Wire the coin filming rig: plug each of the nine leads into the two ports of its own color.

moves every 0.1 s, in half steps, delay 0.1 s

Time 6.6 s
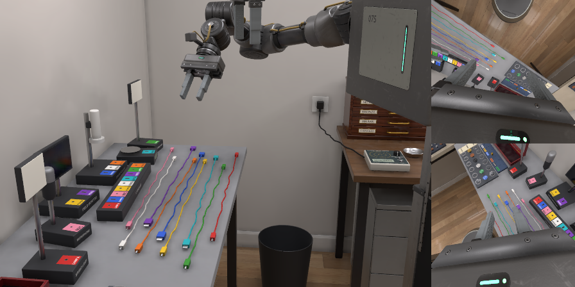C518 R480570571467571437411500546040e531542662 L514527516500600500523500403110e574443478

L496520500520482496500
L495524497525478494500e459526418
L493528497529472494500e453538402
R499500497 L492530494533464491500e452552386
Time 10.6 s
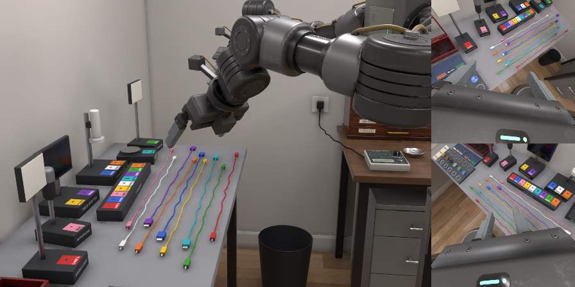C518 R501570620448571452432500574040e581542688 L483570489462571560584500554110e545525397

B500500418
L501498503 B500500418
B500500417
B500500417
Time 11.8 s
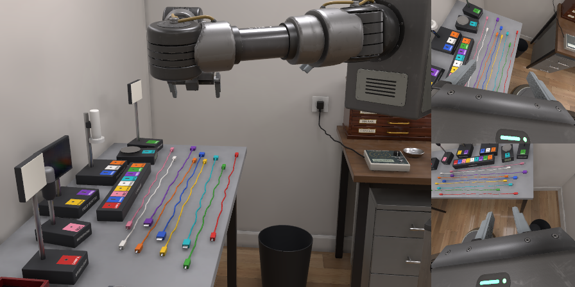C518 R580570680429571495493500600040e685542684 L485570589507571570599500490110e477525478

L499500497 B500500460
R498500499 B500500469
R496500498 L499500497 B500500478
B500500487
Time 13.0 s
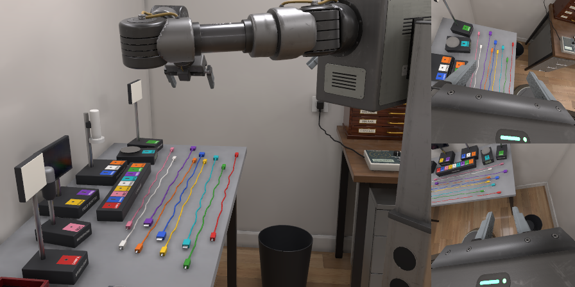C518 R579570705429571503504500600040e684543697 L476570624515571569598500479110e456525514

L501498498 B563500501
B563500500
B558500500
B551500500
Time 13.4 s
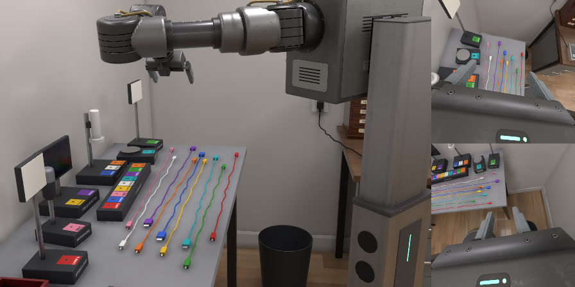C518 R565570723429571503504500600040e672542713 L461570642515571569598500479110e443525530

B542500500
B529500500
B516500500
hold
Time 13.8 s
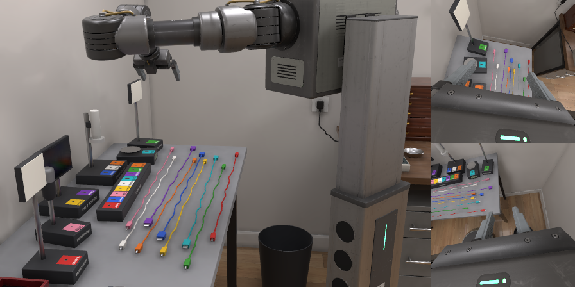C518 R554570736430571502503500600040e661542727 L451571655515571569598500479110e432525545

hold
hold
hold
hold
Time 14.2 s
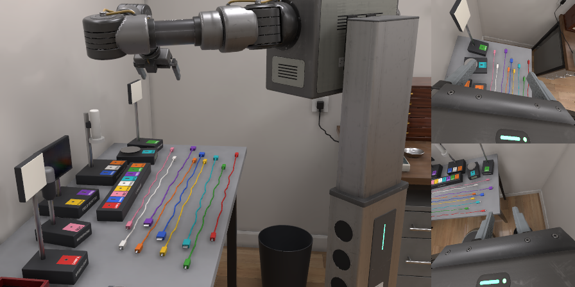C518 R555569735429571503503500600040e660542728 L451570654515571569598500479110e431525546

L497518521500500500460
L499534539500498500460
L500558569500496500460
L498576592503494499460
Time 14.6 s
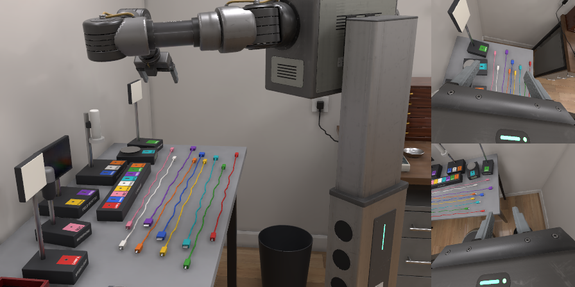C518 R555570735429571503504500600040e660542728 L451576661514571569598500480082e430529553

L497590605503494499460
L496592607504494500465
L497590605504492502500
L496590602504492502500
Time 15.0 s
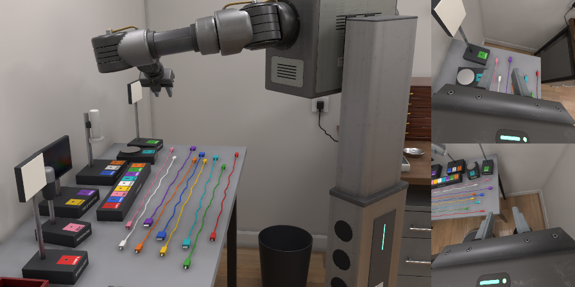C518 R555570736429571503504500600040e660542728 L450594683512569571599500484032e432540572

L497596594504492502500
L498608583503492499500
L499620568503492499500e541566568
L499624553504494500500
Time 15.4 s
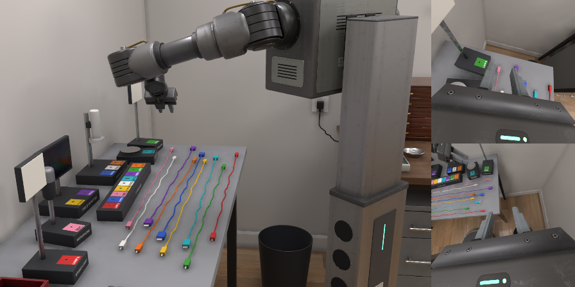C518 R555570736429571503504500600040e660542728 L450612698509568572599499488032e437550585

L502618538504496502500
L501602527
L500578518
L499554511
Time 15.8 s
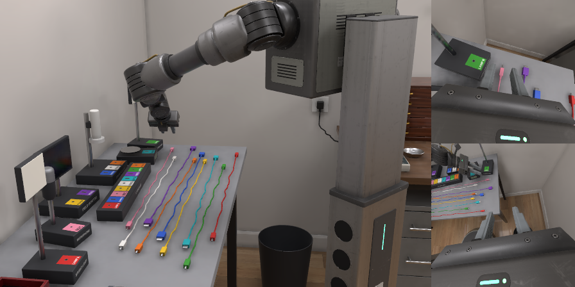C518 R555570736429571503504500600040e660542728 L450634706507567574600500490032e446562595

L500526504
L500510500
hold
hold
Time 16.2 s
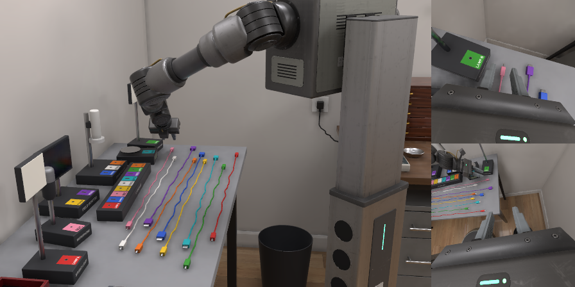C518 R555570736429571503504500600040e660542728 L450639707507567574600500491032e449566598

hold
L504510506500500500489
L508522511
L511534514
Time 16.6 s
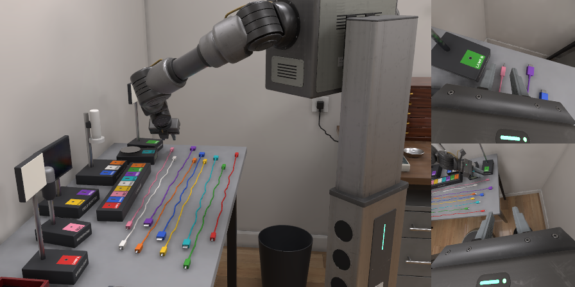C518 R555570736429571503504500600040e660542728 L450641707507567574600500491032e449566599

L509540518
L507542517
L504540511
L499528506
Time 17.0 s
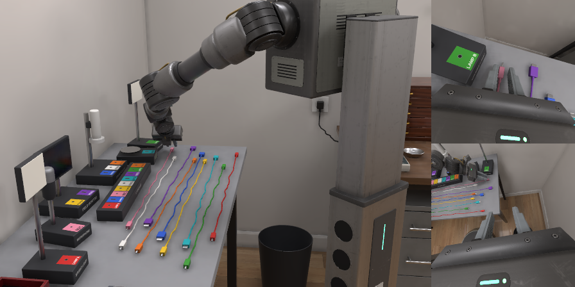C518 R555570736429571503504500600040e660542728 L452649710507567574600500490021e455571604

L501518503
L500510500
hold
hold
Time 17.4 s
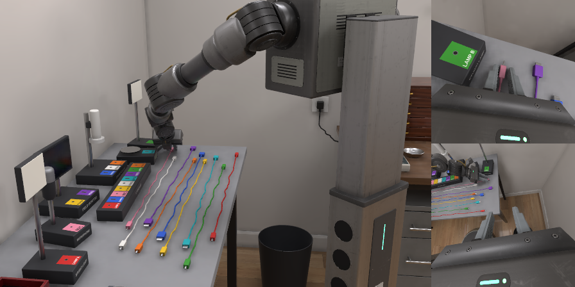C518 R555570736429571503504500600040e660542728 L452652711507567574600500491021e458573607

hold
L500500500500500500479
hold
hold
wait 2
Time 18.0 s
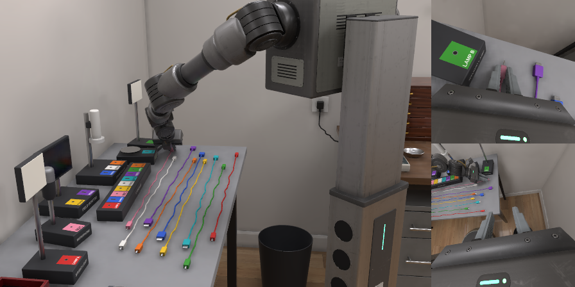C518 R555570736429571503504500600040e660542728 L452652711507567574600500491012e458573607

hold
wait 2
L500474500
L499446497501498498500
L496408494503486488500
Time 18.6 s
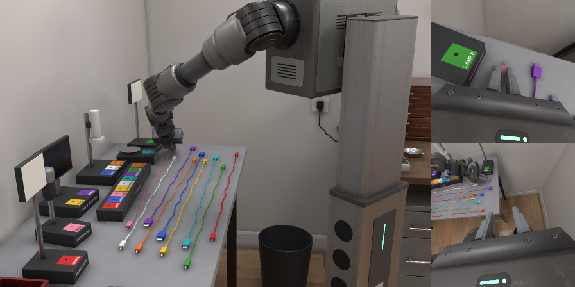C518 R555570736429571503504500600040e660542728 L452647711507567574600500491012e455571605

L493386481508472475500
L486384451511460463500
L479400419513452453500
L476420398514448447500
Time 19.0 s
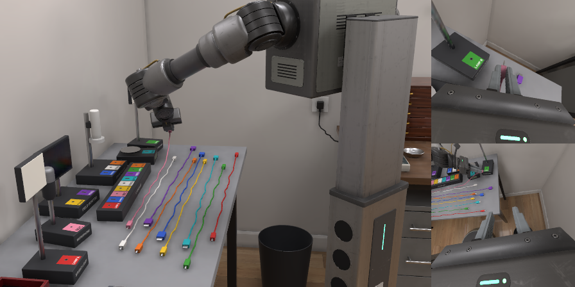C518 R555570736429571503503500600040e660542728 L450628705503562578598482511012e447566593

L474430392517446442500
L474444392518448440500
L473452394518448440500
L474458397517450437500
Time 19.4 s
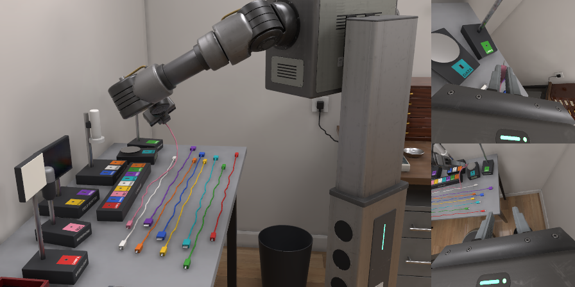C518 R555570736429571503503500600040e660542728 L445614681495553585569440541012e441566560

L475462399516450434500
L475468399516452434500e502468394
L476472398514452434500
L476476398514454434500
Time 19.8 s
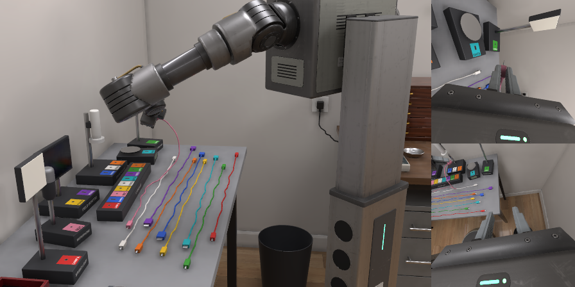C518 R555570736429571503503500600040e660542728 L440607661488548587520415549012e441561538

L476478398512452433500
L476484398509452434500
L476486398508452433500
L475492395506452432500
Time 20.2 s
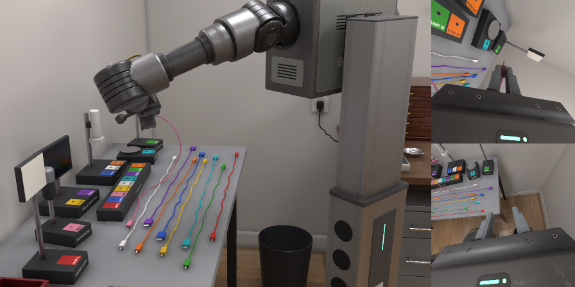C518 R555570736429571503503500600040e660542728 L435603640481549585464416540012e443548521

L475496395505450434500
L474500392504448436500
L474504388502446435500
L474510383501446436500
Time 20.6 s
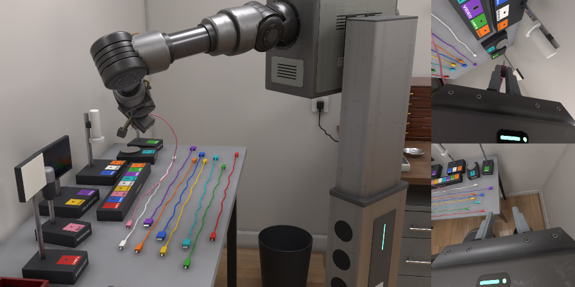C518 R555570736429571503503500600040e660542728 L430603621476555580425438520012e445535511

L475516381500446440500
L472528378501444443500
L472544378500442445500
L478574398499442451500
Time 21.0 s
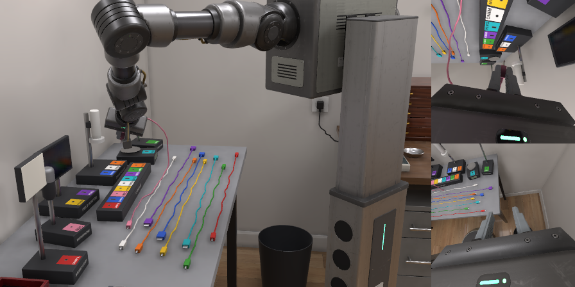C518 R555570736429571503504500600040e660542728 L424608594472567569404478482012e449514505

L483600423498446457500
L492612461499460471500
L496606485500476482500
L501582498499490493500
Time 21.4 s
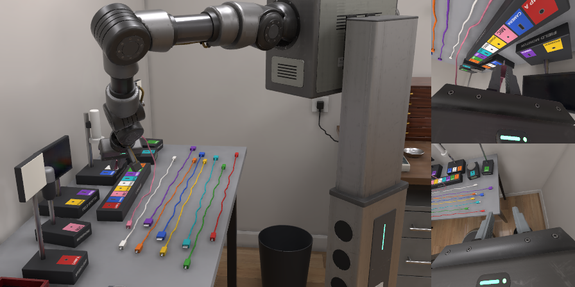C518 R555570736429571503504500600040e660542728 L422628584469574560411500455012e448525506

L501552498
L502524501
L502508501
hold
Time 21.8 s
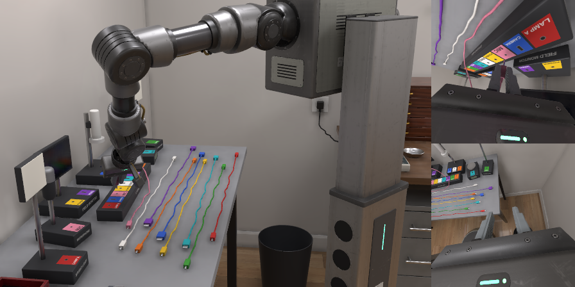C518 R555570736429571503504500600040e660542728 L422636584469574560411500454012e448532507

hold
hold
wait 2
L500500500
L500506500
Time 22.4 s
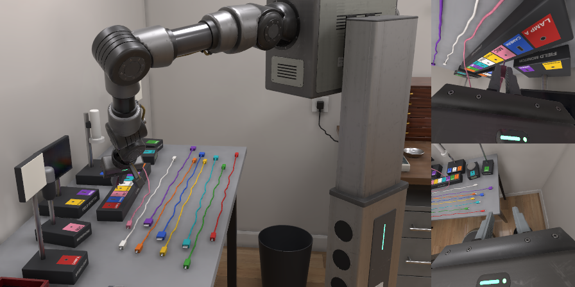C518 R555570736429571503504500600040e660542728 L422636584469574560411500454012e448532507

L498510499
L498512499501498498500
L498512499
L500512500
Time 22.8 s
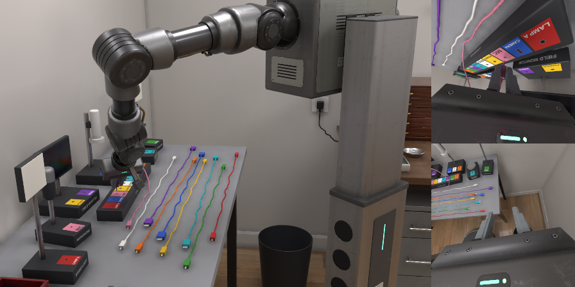C518 R555570736429571503504500600040e660542728 L422638584469574560411501453012e448534507

L500512500
L502512501
L502512501
L500512500
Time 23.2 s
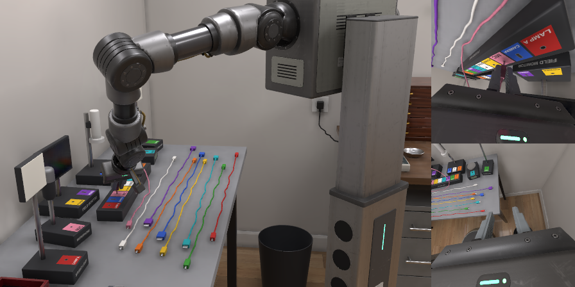C518 R555570736429571503504500600040e660542728 L422640584469574560412501453012e448536507

L500514500
L500516500
L500520500
L500520500
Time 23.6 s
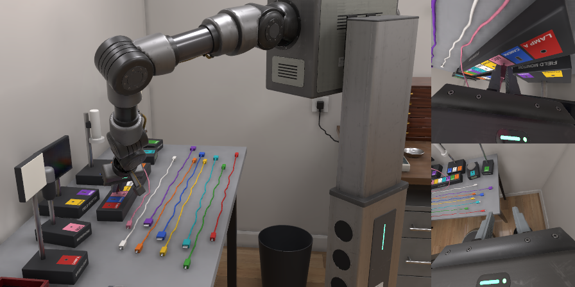C518 R555570735429571503503500600040e660542728 L422642584469574560412501453012e448538508

L500522500
L500526500496500498500
L500530500
L500534500
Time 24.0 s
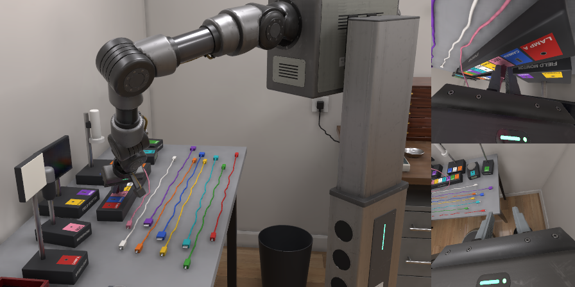C518 R556570735429570503503500600040e660542728 L422642584468573561412500453012e448539508

L500534500
L497504501498500499500
R493502501 L498504499
hold
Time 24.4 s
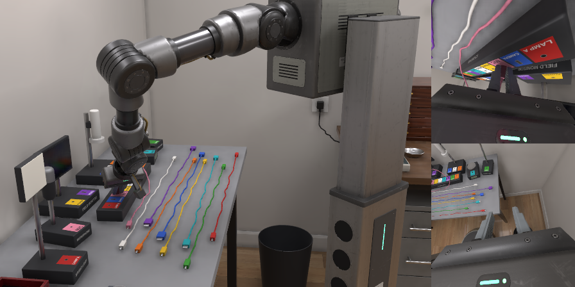C518 R555570736429571503504500600040e660543728 L422643584468573560412500453012e448539508

hold
hold
L497504501498500499500
L500504500496500498510
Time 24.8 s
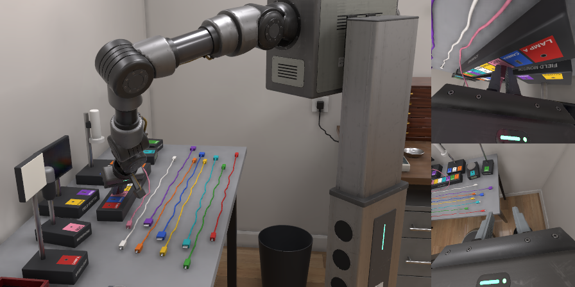C518 R555570736429571503504500600040e660543728 L422643584468573560412500453012e448539508

L500504500496500498508
hold
hold
L502496496
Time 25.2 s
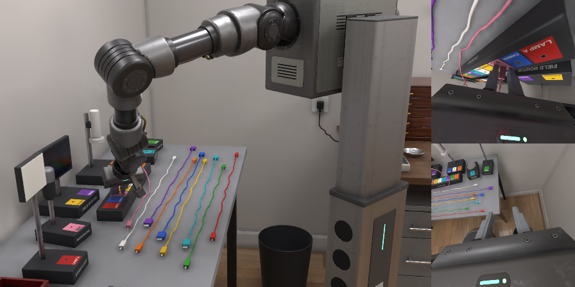C518 R555570736429571503504500600040e660543728 L422644584469575559412500453020e448539508

L509484486
L516466472
L525442452
L530420441504500502500
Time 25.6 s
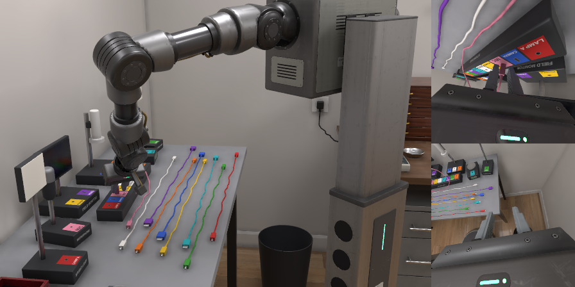C518 R555570736429571503504500600040e660543728 L424639580469575559412500453020e448535507

L531406439511500505500
L530398446518502509500
L523394456523502511500
L516398466523500511500
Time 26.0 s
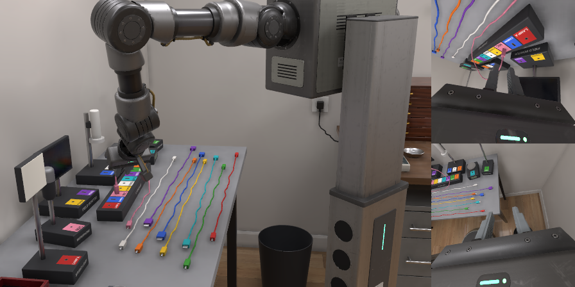C518 R555570736429571503503500600040e660543728 L430618568466567566411500454020e449512505

L511414477518500509500
L507436486513500506500
L503466495
hold
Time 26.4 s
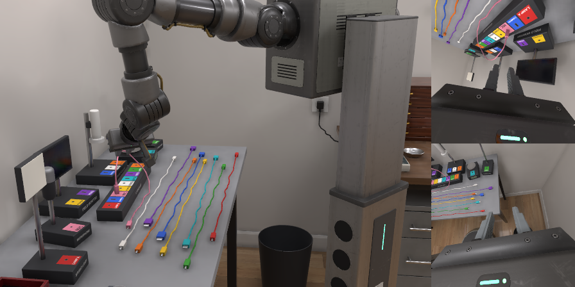C518 R555570736429571503504500600040e660543728 L432605564463559571411501454020e451504505

hold
hold
hold
B500500501
B500500505
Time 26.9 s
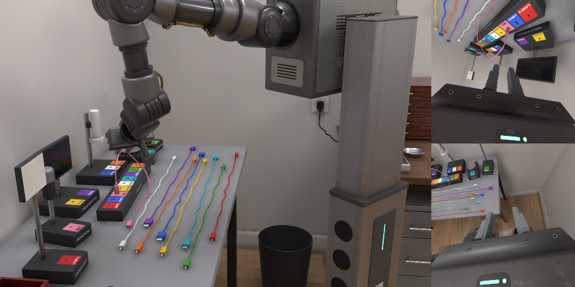C518 R555570736429571503504500600040e660543728 L432604564463559572411501454020e451503505

B500500513
B500500522
L499500497 B500500530
L500500496 B500500538
